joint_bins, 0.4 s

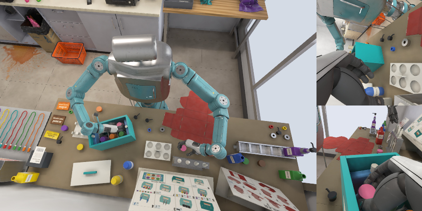R joints 46 48 -48 102 105 -77 -25, 359 -146 172, -51 19 -84, 29 96 4, 29, tips 14 26 124, 21 70 125, 3 70 125. L joints 69 60 -54 76 124 -90 -123, 498 321 262, 38 -36 -85, 60 80 -6, 43, tips 15 -18 125, 21 -76 126, 4 -75 125. Torso joints 327. Base. Camera 597 178 1205, -38 -5 -93, -11 99 -1

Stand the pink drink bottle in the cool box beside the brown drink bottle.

124 126 126 122 125 131 121 39 128 128 128 128 128 128 128 128 128 128 128 128 127 128 128 128 112 128 128 128 128 128 128 128 128 128 128 128 128 128
